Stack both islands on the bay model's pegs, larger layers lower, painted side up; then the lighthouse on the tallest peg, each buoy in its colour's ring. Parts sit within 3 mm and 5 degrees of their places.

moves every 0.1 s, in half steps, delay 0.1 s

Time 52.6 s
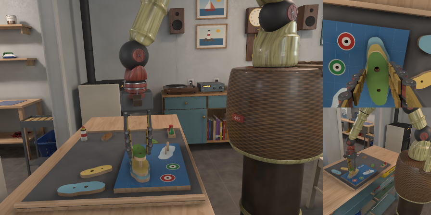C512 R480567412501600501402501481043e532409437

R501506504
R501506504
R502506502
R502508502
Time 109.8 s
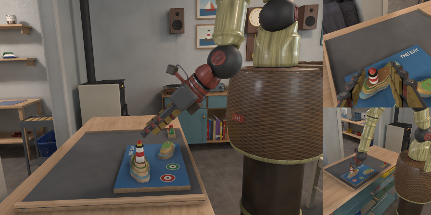C512 R491547410432567531542500591046e562403418

R524488620498516498500
R523498628500516498500
R525498627500516498500
R526496625500518498500
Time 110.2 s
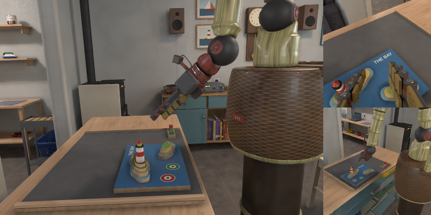C512 R497543434437569536551501586046e563395430

R526496625500518498500
R525498627500518498500e483492554
R525498627498518498500e482494558
R526498625498518498500
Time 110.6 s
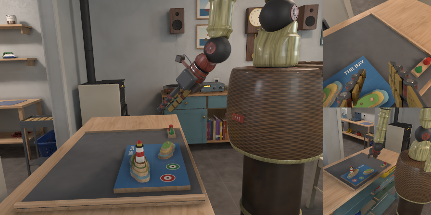C512 R503543460443570543561500580046e562392443

R525498627500518498500
R525496627500518498500
R526504623500516498500
R522528608500516500500
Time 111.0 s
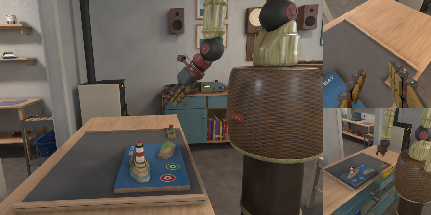C512 R508543487451572548570500571046e561390459

R519558587500514498500
R511588554500512498500
R504600527500512500500
R503584508
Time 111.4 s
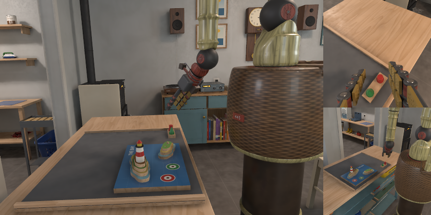C512 R512555505456573552577500564046e553400470

R504554503500502500500
R506524501
hold
hold
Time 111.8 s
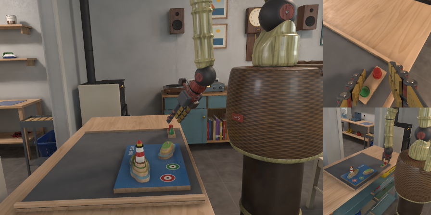C512 R512569506458573554579500561046e546413470

hold
hold
hold
hold
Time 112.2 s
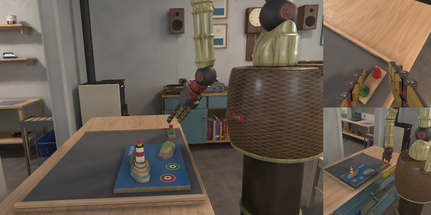C512 R512569507458574553579500562046e546413470

R502496498
R503496496
hold
R502498500
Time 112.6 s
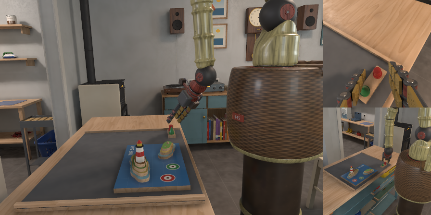C512 R512569506458574553579500562046e546413469

hold
R502498502500500500494
R497504506
R492514511
R490522517
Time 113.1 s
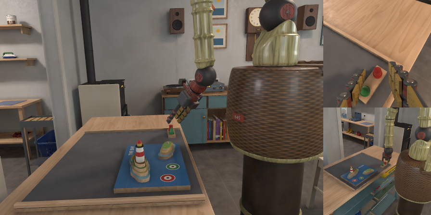C512 R512569506458574553579500562046e546414470

R489528519
R492526515
R495516509500500502500
R497506504
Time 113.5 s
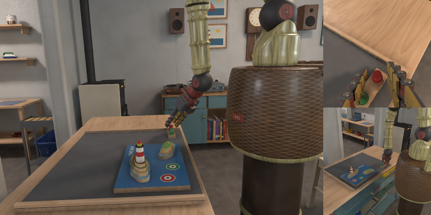C512 R509575510459574553579500562040e543420473

hold
hold
hold
R502496500500500500468
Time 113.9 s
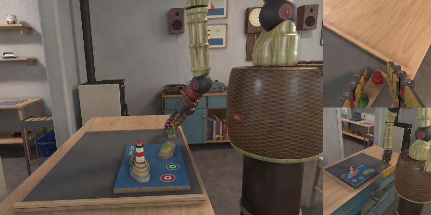C512 R509576510458573553579500562040e542421473

hold
hold
hold
hold
hold
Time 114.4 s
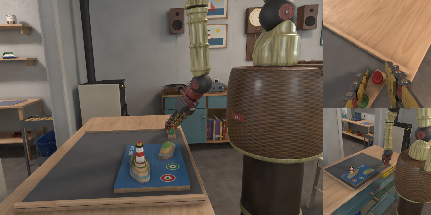C512 R509576510458573553579500562029e542421473

hold
hold
hold
hold
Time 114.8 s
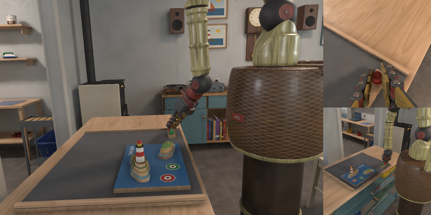C512 R509576510458573554579500562017e542421473

R502496500
R502490500
R502478498
R503458492500498500500
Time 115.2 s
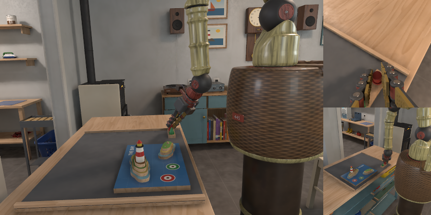C512 R509575510458573553579500562016e543420473

R501444478500494500500
R500442441500486500500
R497452403502480500500
R494468380502474500500
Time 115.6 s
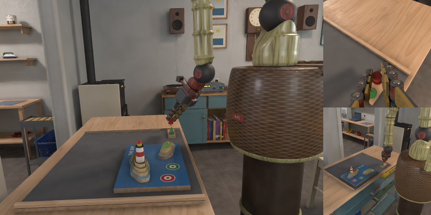C512 R509564502454573550574500567016e548410469

R493482372500472500500
R495492372498470500500
R495498372498468500500
R495500372498466500500
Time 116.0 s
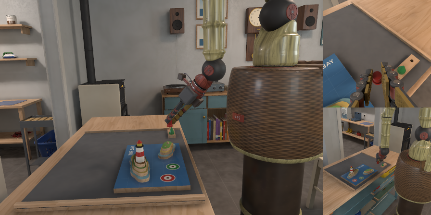C512 R507561474445573541559499581016e553406452

R493498372498464500500
R493498372498464500500
R495500372496464499500
R495500372496466497500
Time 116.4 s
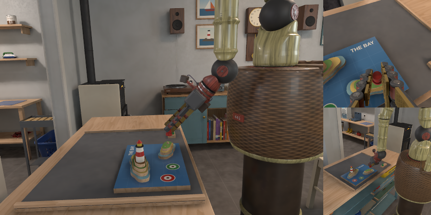C512 R505561447436573526537499593016e559407438

R493500372498466498500
R493504372498468500500
R494512376498470500500
R496524380498474500500
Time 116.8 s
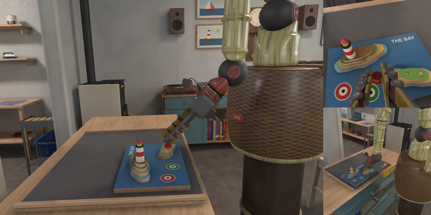C512 R503562419432573511515499599016e564408428

R496536395498478500500
R497542433498486500500
R498538469498492500500
R501520494
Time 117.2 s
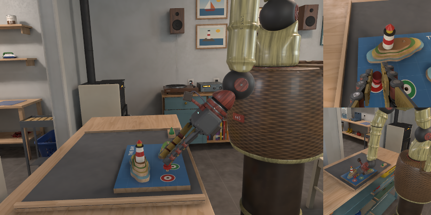C512 R502570400432573502503499600016e564416418

R502504502
hold
hold
hold
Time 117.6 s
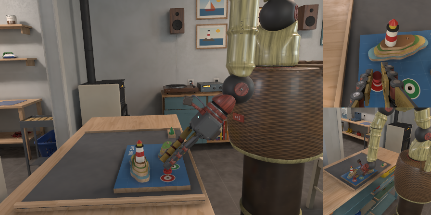C512 R502572400432573501502500600016e564419417

hold
R500502502501500496500
R500506502501500494500
R500506502
